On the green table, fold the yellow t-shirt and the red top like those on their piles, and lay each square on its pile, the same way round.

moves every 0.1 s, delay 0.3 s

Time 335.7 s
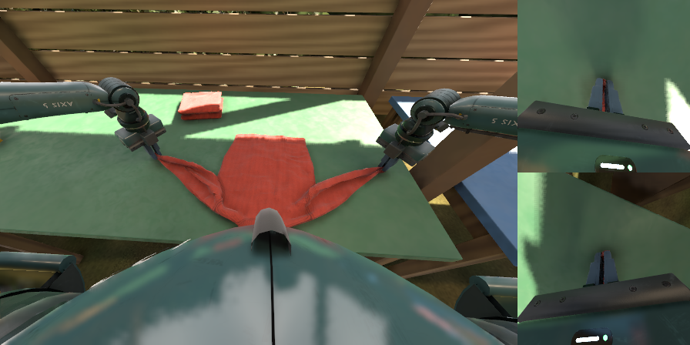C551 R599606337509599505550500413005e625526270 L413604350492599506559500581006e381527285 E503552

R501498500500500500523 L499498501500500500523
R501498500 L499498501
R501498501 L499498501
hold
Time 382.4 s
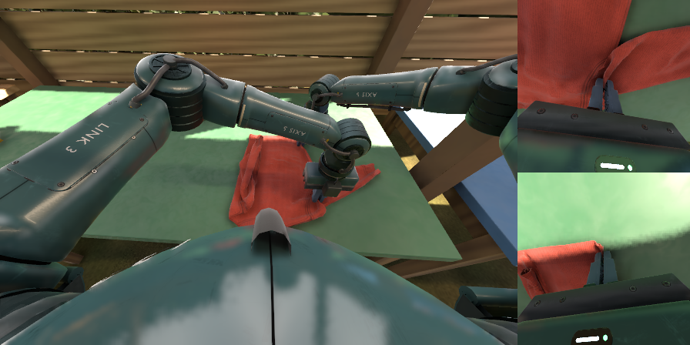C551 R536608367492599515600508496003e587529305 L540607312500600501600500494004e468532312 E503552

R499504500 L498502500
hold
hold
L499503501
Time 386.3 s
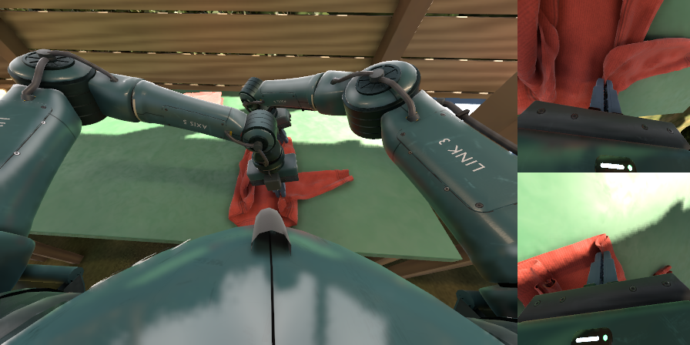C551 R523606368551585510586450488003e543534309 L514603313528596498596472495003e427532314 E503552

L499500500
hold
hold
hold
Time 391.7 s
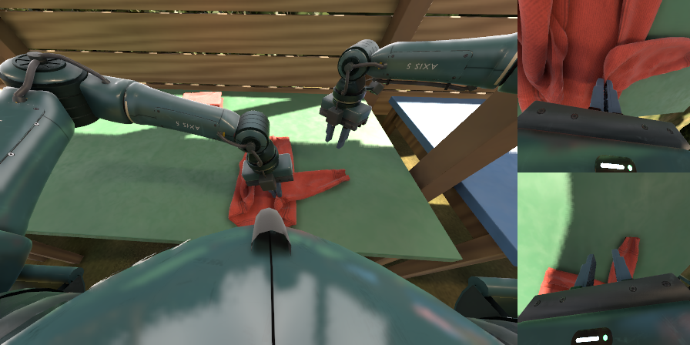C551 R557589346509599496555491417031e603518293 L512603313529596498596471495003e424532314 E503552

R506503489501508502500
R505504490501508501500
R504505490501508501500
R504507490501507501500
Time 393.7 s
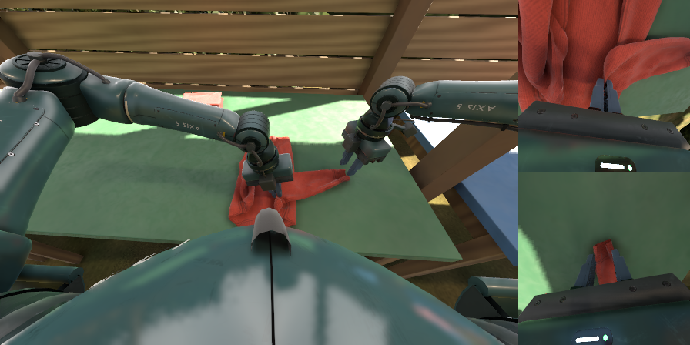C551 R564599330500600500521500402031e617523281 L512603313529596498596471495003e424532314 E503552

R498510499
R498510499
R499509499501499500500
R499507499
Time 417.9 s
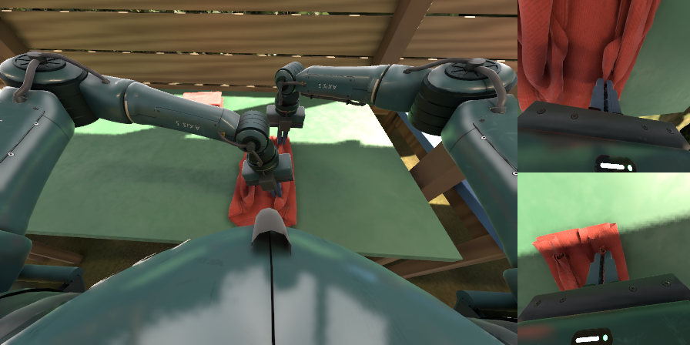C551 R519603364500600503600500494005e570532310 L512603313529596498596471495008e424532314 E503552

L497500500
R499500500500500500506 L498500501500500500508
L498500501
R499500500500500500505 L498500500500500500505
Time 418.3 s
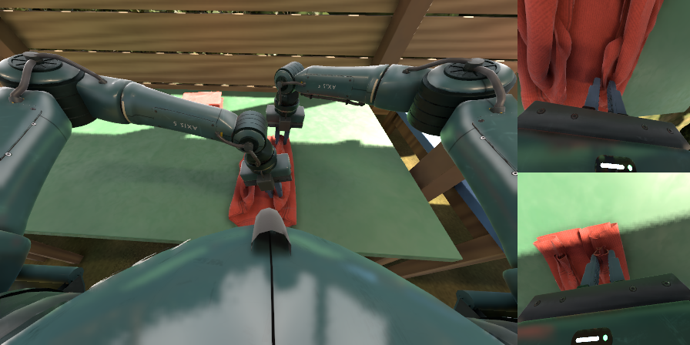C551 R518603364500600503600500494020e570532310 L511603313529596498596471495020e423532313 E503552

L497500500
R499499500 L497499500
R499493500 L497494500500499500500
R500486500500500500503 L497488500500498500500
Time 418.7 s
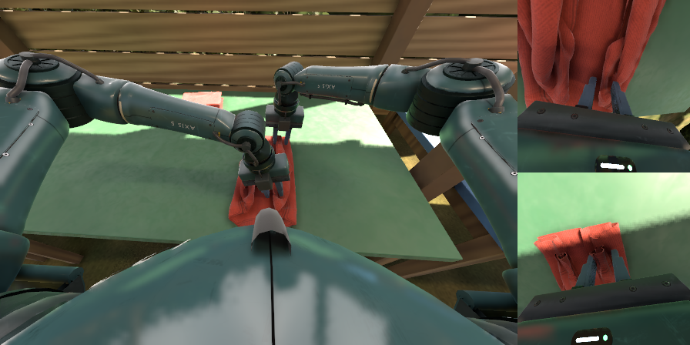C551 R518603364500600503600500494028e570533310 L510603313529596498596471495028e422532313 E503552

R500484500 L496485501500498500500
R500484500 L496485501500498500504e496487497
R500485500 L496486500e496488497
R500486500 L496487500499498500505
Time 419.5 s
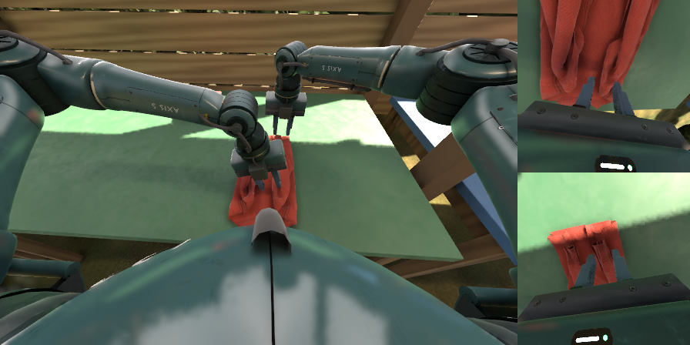C551 R518592364499600503600501493031e570527309 L506592313529596499596471501033e417525311 E503552

R509493493499508503500 L492493500498492500500
R511493491499509503500 L491494500498492500503
R513493489499509503500 L490494500497491500500
R515493487498510503500e522491492 L489494500497490500500
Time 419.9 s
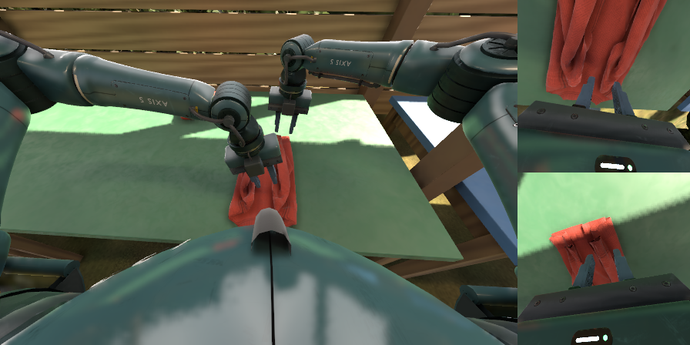C551 R520589362496600501598504482035e575526308 L503589313530596500595471511033e414524309 E503552

R517494485498510503500 L488494500498490499500
R518494483499510504503 L488495500498490499500
R518496480498511504500 L488496500497490500500
R517495480498511504504 L487495499497490500503
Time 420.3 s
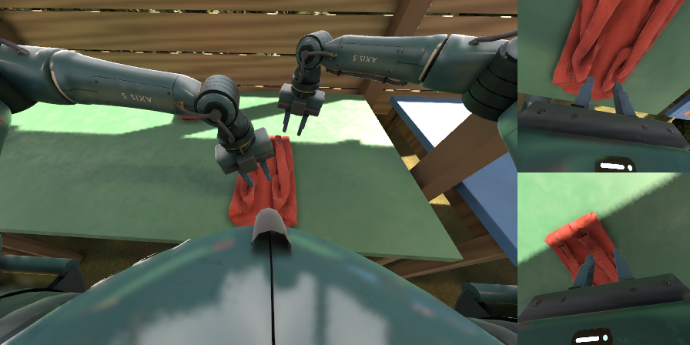C551 R527587356492600500594508468035e585523304 L499587313530595501592470525036e409523307 E503552

R514496480498511504500 L487496499497489500500
R510497479498512504500 L488497499496488500500
R506499480498512504500 L489498499496488500500
R502500481497512504500 L489499499497489500500
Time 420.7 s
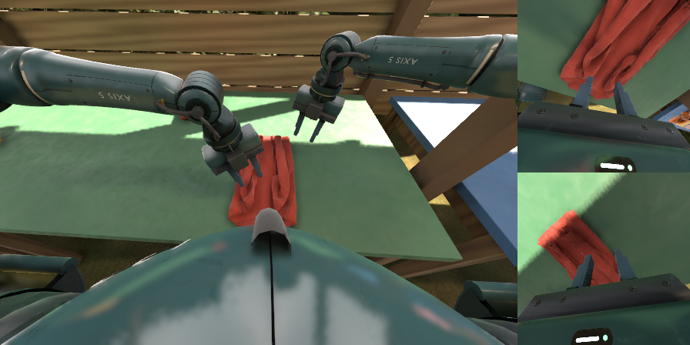C551 R534585348486599500587513452039e598522298 L493585313531595502586471541039e403522303 E503552

R500500480497512503500 L490500498496489500500
R499500480497513503503 L491500497495488499503
R499501479496513503500 L491500496495488499500
R498501478496512503504 L490501495495489499500
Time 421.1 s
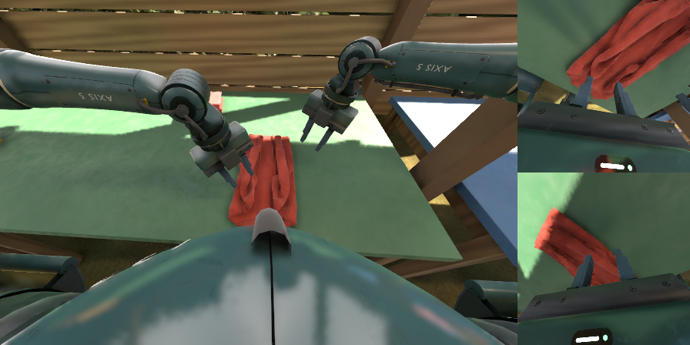C551 R536584339480598500575515436039e605522293 L488584312531595501578474557039e398522300 E503552

R497501477497512503500 L490502494495489499500
R498502477497512503500e510496489 L491502494496489499500
R498502477497512503500e510497489 L492501493496489500500
R498501478496512503500 L493501493495489500503
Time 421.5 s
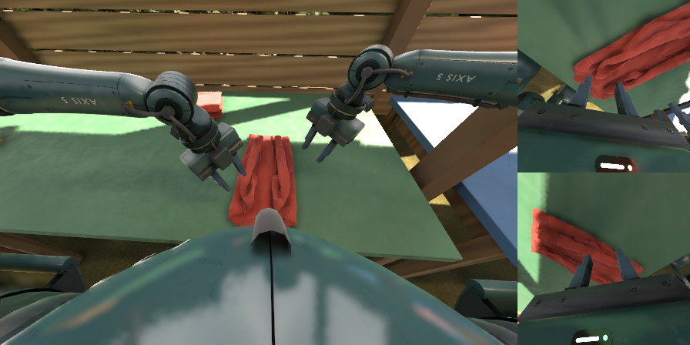C551 R535585329476597499561515422043e611522288 L484585310533594500565477572042e393524297 E503552

R498502478496512503500 L493502493495489499500
R498503479497511503503 L494502493496490499500
R498502480497511503500 L495502494496490499500
R498502481497511503500 L496502494496490499500e495498494
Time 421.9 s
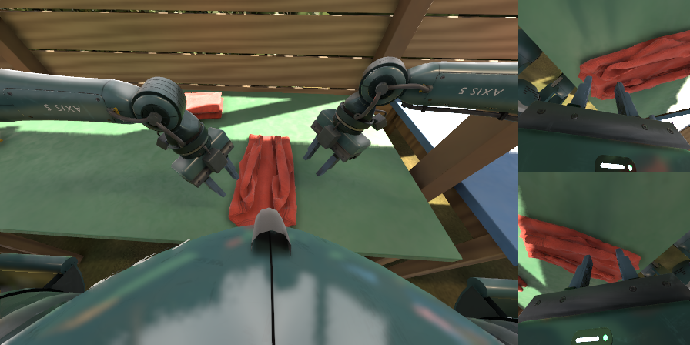C551 R534586319472596499545512411043e615522283 L481586307534594499552482584044e389524293 E503552

R497502482498510502500 L497502494496491500500
R498503483498509502500 L498502494496491500500
R497503484497509503500 L499503494496491499500
R496504485497508502500 L500503495497492499500
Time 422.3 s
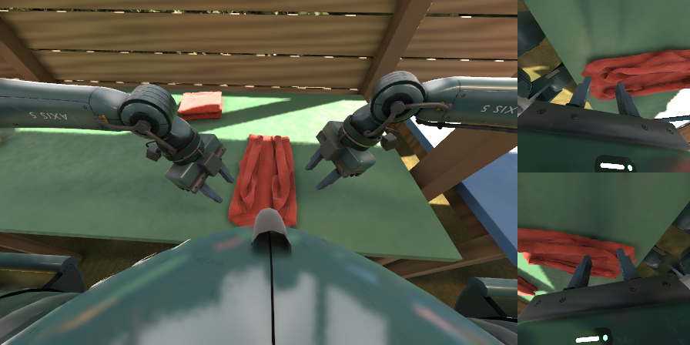C551 R533586311468595501529511405046e618523279 L479586304535594499539487591045e387524291 E503552

R493505486497507502500 L501504495497493499500
R491506488497507502500e499499502 L502505495496493499500
R490507488497507502500e497499504 L503506496497493499500
R489507488498506502500e496499505 L504506496497493499500
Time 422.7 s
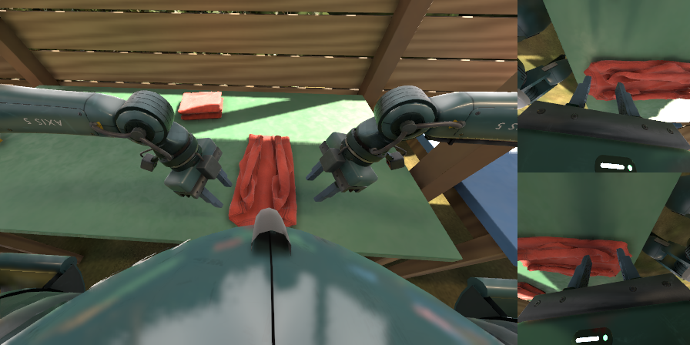C551 R531588303464593501515507401046e620524277 L479588302537593498525492596045e386525290 E503552

R488507489498506502500e495502507 L504506495497494499500
R488507490498506502500e494504508 L504506496497494499500
R489508491498506502500e493503508 L505507496498494499500
R489508491498505502500 L505507496498495499500
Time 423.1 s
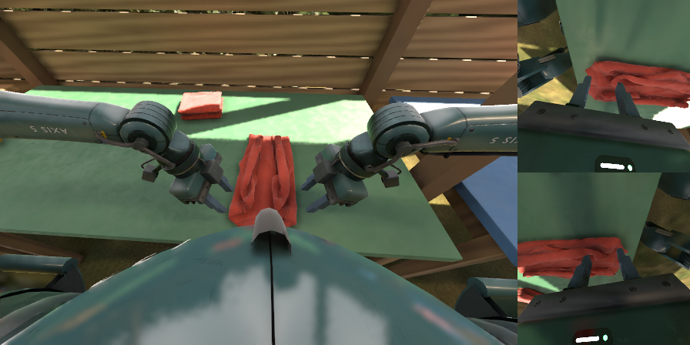C551 R526591298462593501505504400046e618524280 L481591300539592498515496599045e387527291 E503552

R488507491498505502500 L505507496497495499500
R489507491498505501500 L505506496497495499500
R494504495499503501500 L503503498499497500500
L501501499
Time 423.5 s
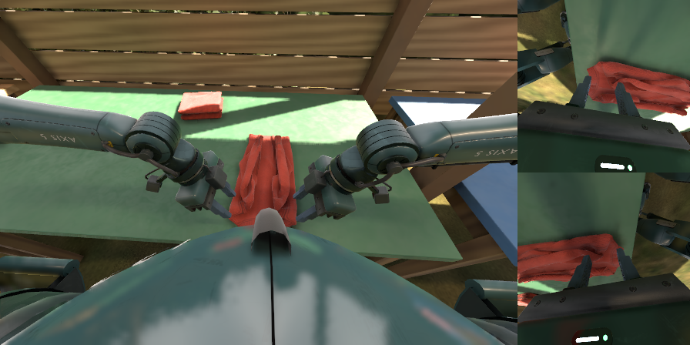C551 R521595294460592502496500400046e616525283 L483594298541591497507500600045e388528293 E503552

R500500500
hold
R500501500
R500503500 L500502500
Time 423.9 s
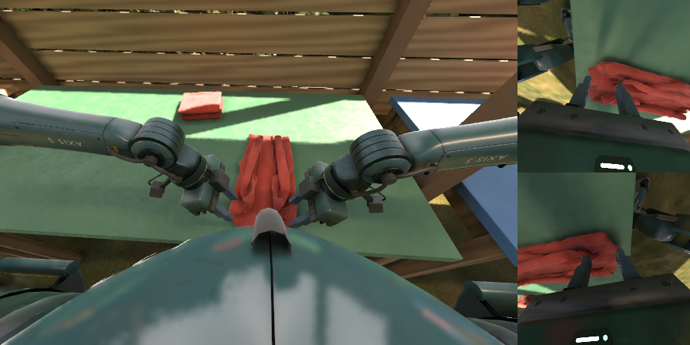C551 R520595293459591502495500400046e615526285 L484594298540591498505500600045e389528293 E503552

R500505500 L500504500
R500506500 L500507500
R500507500 L500508500
R499509500 L500509500
R499510500 L501509500
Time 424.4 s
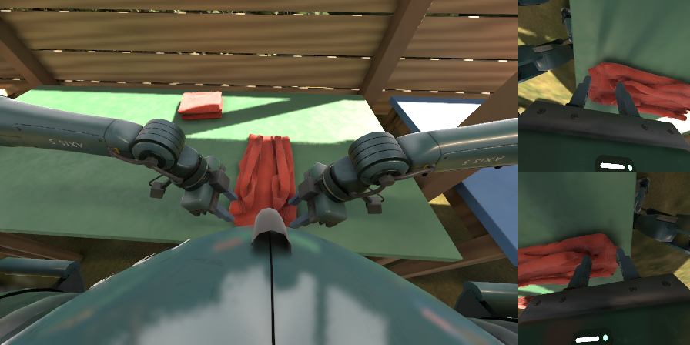C551 R520597293459591502495500400046e614527285 L484595298540591498505500600045e389529294 E503552

R499510500 L501510500
R499510500 L500510500
R499509500 L500509500
R499508500 L500508500
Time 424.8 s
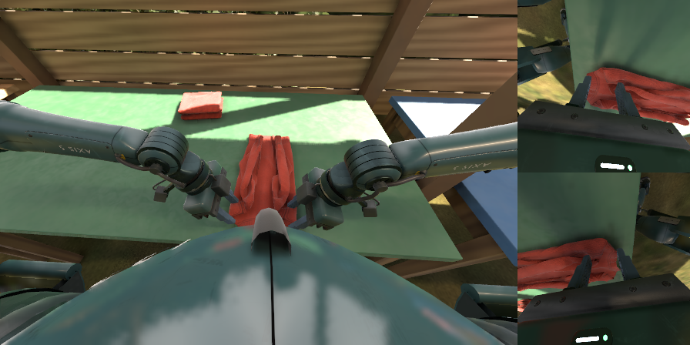C551 R519601293459591502495500400046e614530286 L484599298540591498505500600045e389532295 E503552

R500507500 L500507500
R500505500 L501505500
hold
R500501500 L500501500
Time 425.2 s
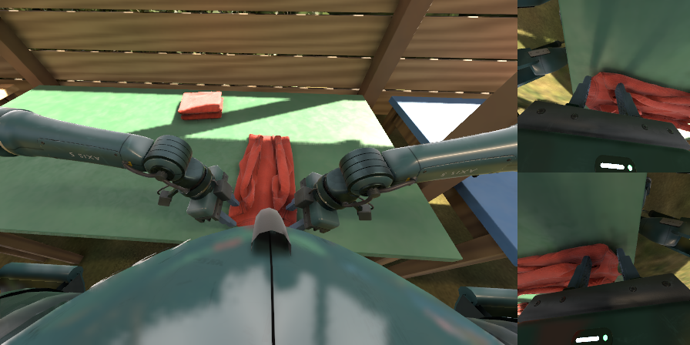C551 R519605293459591502495500400046e613532287 L484603298540591498505500600044e390534295 E503552

hold
hold
L500500500501500499500
R499501500504502500500 L500501500504498499500
R499502500507504500500 L500501499507497499500
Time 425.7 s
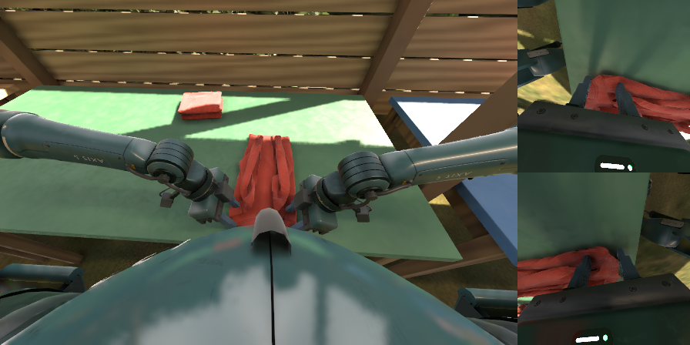C551 R519606293459591502495500400046e613532287 L484604298540591498505500600045e390534295 E503552

R499502500505503500500 L501501500506498500500
R499502501
R499502500 L501501500
R499502500500500500495 L501502500500500500497
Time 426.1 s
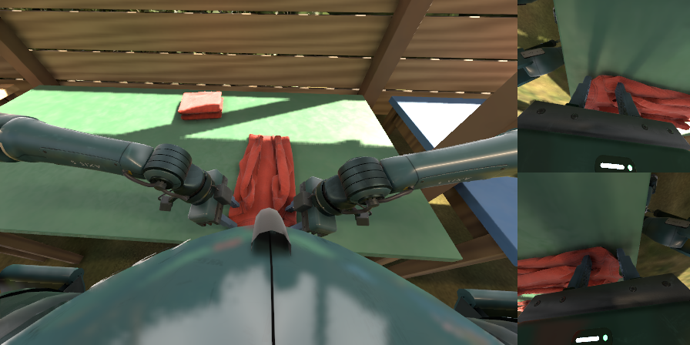C551 R519606293459591509491506401046e613534288 L484605298542591505503493600045e389535295 E503552

R499503501 L501502501
R499503502500500500495 L501502502500500500495
R499503503 L500501502
R500503503500500500495 L500501502499500500496
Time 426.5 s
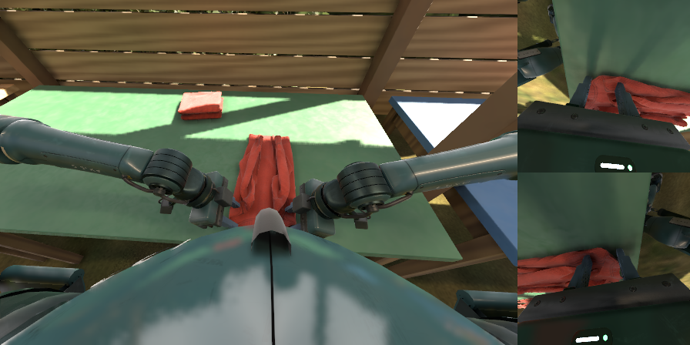C551 R518607294460591510491507401041e612534288 L485605298541591506502492600042e390536295 E503552

R500502504 L501501503
R500502503500500500496 L501501503500500500495
R500503503 L500502503
R500503502499500500495 L500502502500500500495
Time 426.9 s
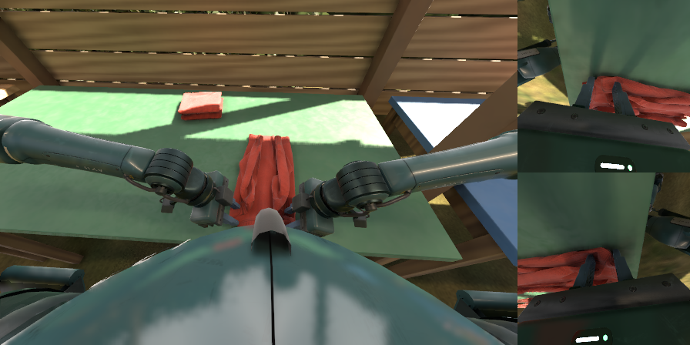C551 R518607294460591510491507401032e612534288 L485606299541591506502493600033e390536296 E503552

R500502503 L500501503
R500503502499500499495 L500502502499500500494
R500503503 L500502503
R500503502499500500495 L500502502500500500495
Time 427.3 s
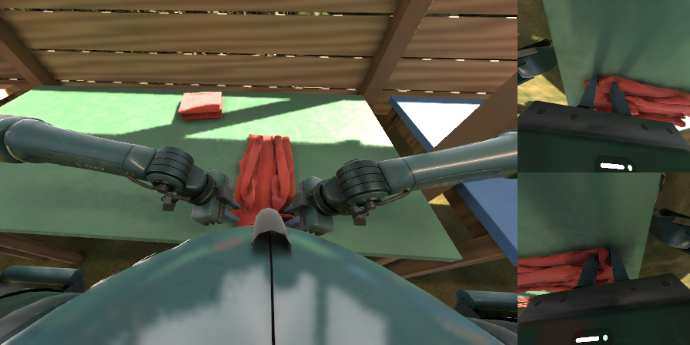C551 R518607296459591510491508401023e612534288 L485606300541591506502492600024e390536296 E503552

R500502503 L500502502
R501503502499500500495 L500502502500500500495
R500503502 L500502503
R500503502500500500497 L500502503499500501497
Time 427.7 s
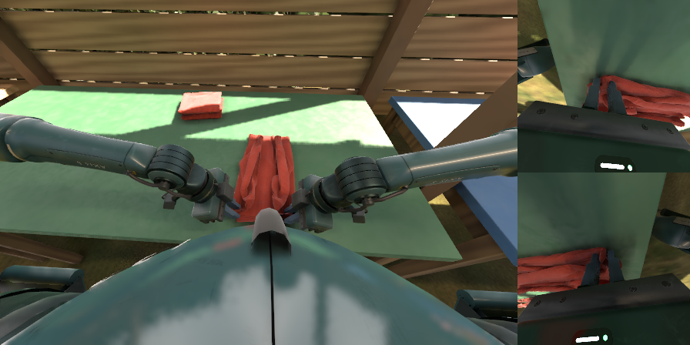C551 R518607297460591510492507401014e612534288 L485605301542591507502492600014e390536296 E503552

R501503503 L500502503
R501503503 L500502504
R501503503
R501503503 L500502503
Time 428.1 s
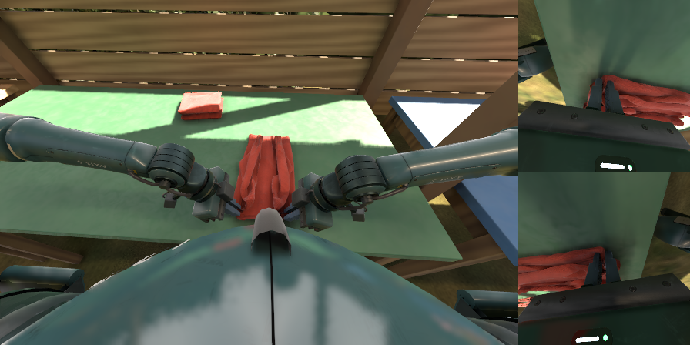C551 R518607297459591511492508401008e612534288 L485605302542591506502492600008e391536296 E503552

R501503503
hold
hold
hold
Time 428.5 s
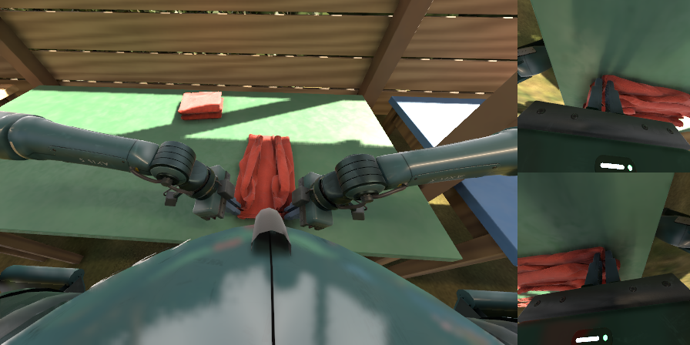C551 R518607298459591510492508401008e612534288 L485605303541591506502493600008e391535296 E503552

hold
L499503501
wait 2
R501500503499500499500 L500500503
R501497505 L499497505
R501495506500499499500 L499495507501501500500
R501493506 L500493506
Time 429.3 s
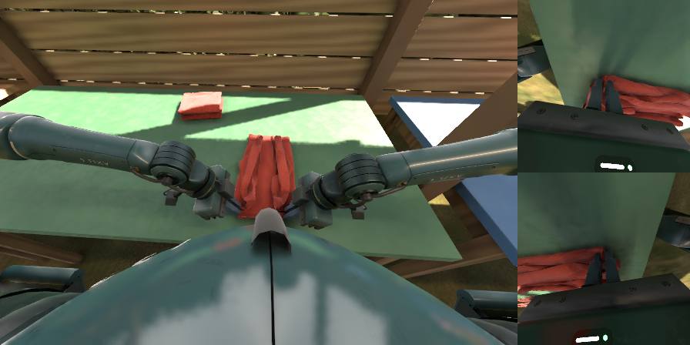C551 R519607299460591510492507401007e612533288 L485605303541591506502493600007e391535296 E503552

R501493506500499500500 L500493506500502500495
R501493507500499500500 L500493507
R501492507500499500500 L500492507
R501491508 L501491507
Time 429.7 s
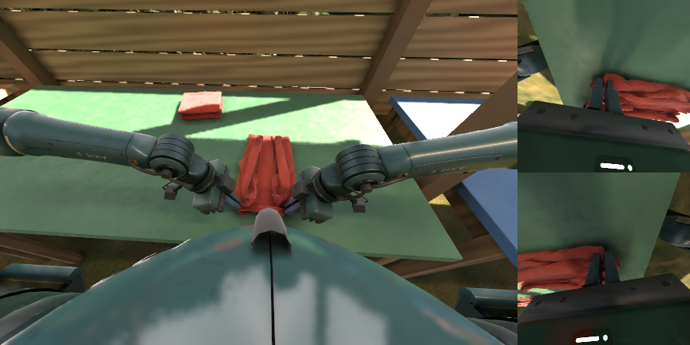C551 R519604301460591509493507400007e612531288 L485602306541591505504492600004e390534295 E503552

R501491509499500500495 L501491509499500501500
R501491509498500500500 L501491510
R501490509498499500500 L501490510498500500500
R501490510 L501490510498500500500
